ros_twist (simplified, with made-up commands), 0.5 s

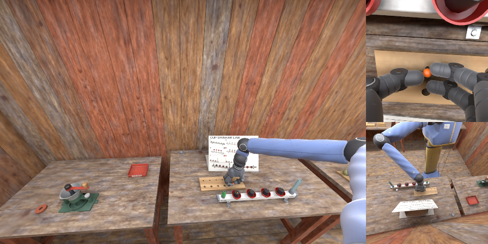R 610 -517 29, 0 0 -100, 18 98 0, 6, tips 0 -16 158, 15 14 160, -15 10 159. Base. Camera 144 -31 883, 85 -20 -50, -23 -97 0

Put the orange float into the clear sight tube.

twist: {linear: {x: -0.035, y: -0.074, z: 0.084}, angular: {x: 0.00, y: 0.00, z: 0.00}}
gripper: {position: 0.005}
thumb: {thumb_x: 0.000, thumb_y: 0.000, thumb_z: 0.000}
index: {index_x: 0.000, index_y: 0.000, index_z: 0.000}
middle: {middle_x: 0.000, middle_y: 0.000, middle_z: 0.000}
cmd_vel: {linear: {x: 0.000, y: 0.000}, angular: {z: 0.000}}
